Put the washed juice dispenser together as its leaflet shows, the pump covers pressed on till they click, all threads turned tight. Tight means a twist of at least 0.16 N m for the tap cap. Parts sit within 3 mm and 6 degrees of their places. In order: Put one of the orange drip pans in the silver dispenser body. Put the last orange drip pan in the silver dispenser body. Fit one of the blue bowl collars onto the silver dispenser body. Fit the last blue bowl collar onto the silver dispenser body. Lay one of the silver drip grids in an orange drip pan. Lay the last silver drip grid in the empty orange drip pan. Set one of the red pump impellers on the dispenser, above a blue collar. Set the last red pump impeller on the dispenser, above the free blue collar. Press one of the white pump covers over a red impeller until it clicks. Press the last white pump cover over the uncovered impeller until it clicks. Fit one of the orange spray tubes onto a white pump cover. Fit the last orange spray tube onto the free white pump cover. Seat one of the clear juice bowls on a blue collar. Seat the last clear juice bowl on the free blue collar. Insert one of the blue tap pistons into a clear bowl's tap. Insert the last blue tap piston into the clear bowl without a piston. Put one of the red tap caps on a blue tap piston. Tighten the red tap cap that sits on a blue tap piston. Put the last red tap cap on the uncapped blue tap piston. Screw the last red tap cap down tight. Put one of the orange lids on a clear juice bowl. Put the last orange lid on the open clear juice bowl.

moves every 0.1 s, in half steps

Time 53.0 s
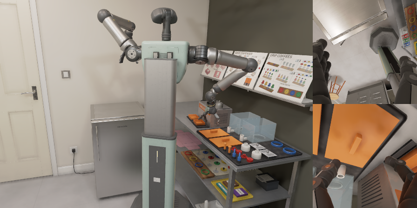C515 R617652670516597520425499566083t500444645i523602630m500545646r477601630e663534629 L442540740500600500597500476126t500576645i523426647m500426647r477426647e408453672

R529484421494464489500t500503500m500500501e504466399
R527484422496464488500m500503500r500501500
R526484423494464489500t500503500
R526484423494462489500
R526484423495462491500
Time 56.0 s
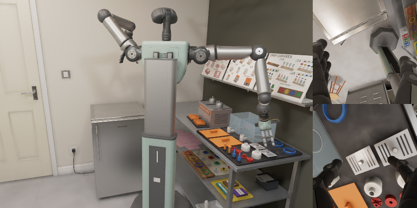C515 R693653597528594520493523403085t500447645i523601630m500550646r477599632e662512601 L442540740500600500597500476126t500576645i523426647m500426647r477426647e408453672

R564530539490466490500
R563530537490466490500
R563530537490466490500
R563528537488466489500
R563528537488466489500
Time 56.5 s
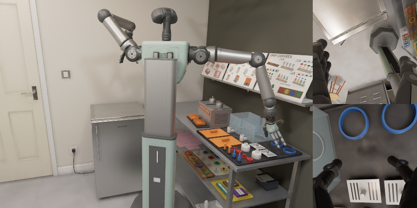C515 R711662608530593520527512405085t500447645i523601630m500550646r477599632e662523603 L442540740500600500597500476126t500576645i523426647m500426647r477426647e408453672

R561528536490466490500
R557526534490468490500
R552524530490472490500
R540516525491480492500
R524510514493486495500
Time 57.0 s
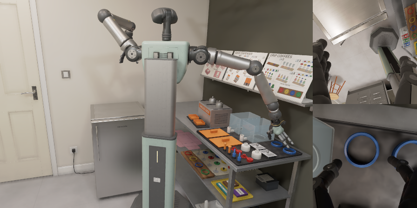C515 R724668616531593520550502413085t500447645i523601630m500550646r477599632e661536607 L442540740499600500597500476126t500576645i523426647m500426647r477426647e408454672

R511502507
hold
hold
hold
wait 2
R496498498
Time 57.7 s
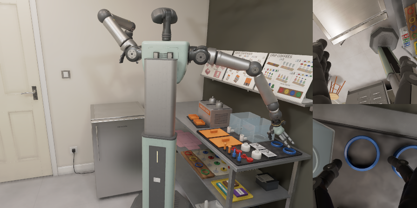C515 R726669617531593519552500415085t500447645i523601630m500550646r477599632e661538608 L442540740499600500597500476126t500576645i523426647m500426647r477426647e408454672

hold
hold
hold
R505508506502500499500
R511520514
R510526513
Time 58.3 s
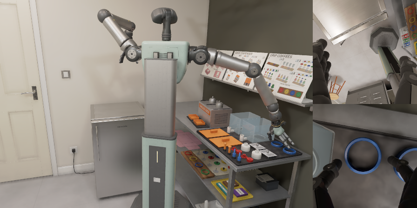C515 R727671618532593520552501415085t500447645i523601630m500550646r477599632e660542609 L442540740500600500597500476126t500576645i523426647m500426647r477426647e408454672

R508524507
R502514503
hold
R497500500
hold
